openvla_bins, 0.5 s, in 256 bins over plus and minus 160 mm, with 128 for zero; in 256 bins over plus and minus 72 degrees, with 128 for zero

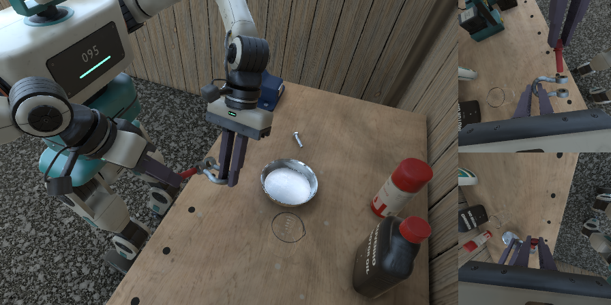R -118 52 542, 45 43 78, -81 -16 56, 19. L -2 56 595, -15 90 42, -80 -36 49, 16. Camera 641, -1 -65 -76

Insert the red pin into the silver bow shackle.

131 126 136 128 129 128 0 128 128 128 128 128 128 1
